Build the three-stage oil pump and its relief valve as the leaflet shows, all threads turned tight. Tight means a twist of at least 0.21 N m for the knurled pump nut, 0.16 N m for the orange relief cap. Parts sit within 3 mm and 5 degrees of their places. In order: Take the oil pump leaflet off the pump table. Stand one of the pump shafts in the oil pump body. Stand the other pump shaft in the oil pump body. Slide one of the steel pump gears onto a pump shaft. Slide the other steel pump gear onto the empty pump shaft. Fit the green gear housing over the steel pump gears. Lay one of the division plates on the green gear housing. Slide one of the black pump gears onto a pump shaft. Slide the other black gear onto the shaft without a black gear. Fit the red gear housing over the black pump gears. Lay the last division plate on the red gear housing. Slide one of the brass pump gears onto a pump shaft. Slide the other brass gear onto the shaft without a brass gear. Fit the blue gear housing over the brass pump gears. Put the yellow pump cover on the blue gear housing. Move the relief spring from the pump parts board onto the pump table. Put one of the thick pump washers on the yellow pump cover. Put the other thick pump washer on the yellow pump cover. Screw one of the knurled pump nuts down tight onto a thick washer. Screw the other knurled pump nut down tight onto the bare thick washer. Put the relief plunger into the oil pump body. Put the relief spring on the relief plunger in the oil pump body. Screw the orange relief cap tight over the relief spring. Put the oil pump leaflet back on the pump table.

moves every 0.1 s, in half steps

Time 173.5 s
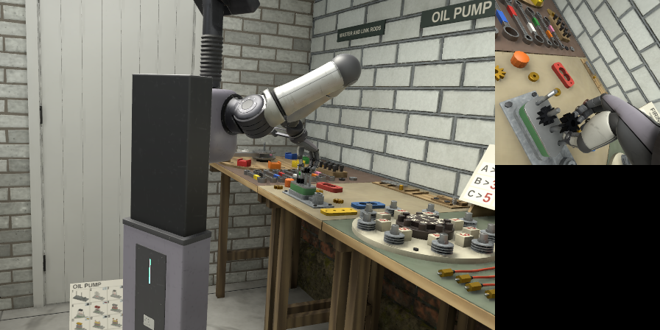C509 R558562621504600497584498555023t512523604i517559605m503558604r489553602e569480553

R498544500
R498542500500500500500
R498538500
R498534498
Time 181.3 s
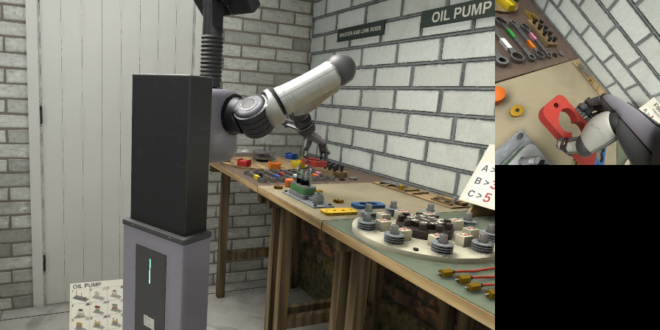C509 R565555637498600506591499541046t513510605i517569606m503569605r489569602e567478560

R435476420498508500500
R454496445498506500500
R472512468
R485514486
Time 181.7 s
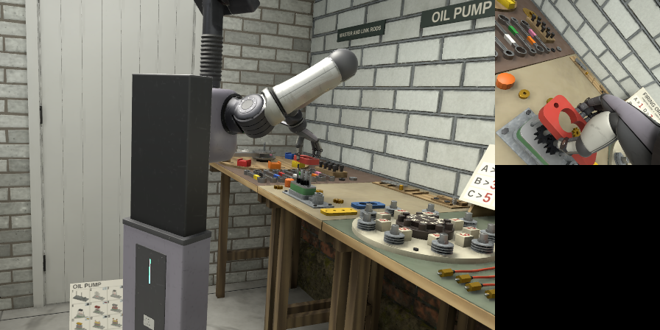C509 R558553627498600505592500538046t513510605i517569606m503569605r489569602e567476554

hold
hold
hold
Rt499527494i500485498
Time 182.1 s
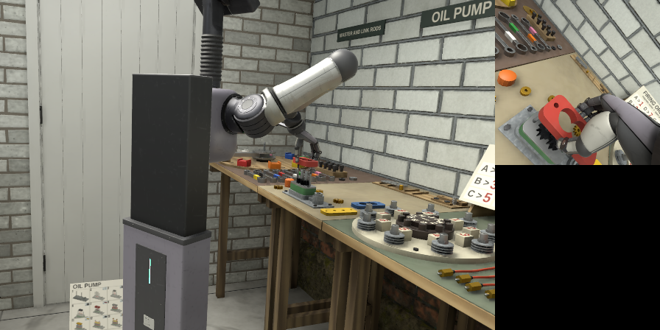C509 R557555626498600505593500538046t513510605i517569606m503569605r489569602e567477554

hold
hold
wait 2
R496504501500498500500
R496512501500496500500
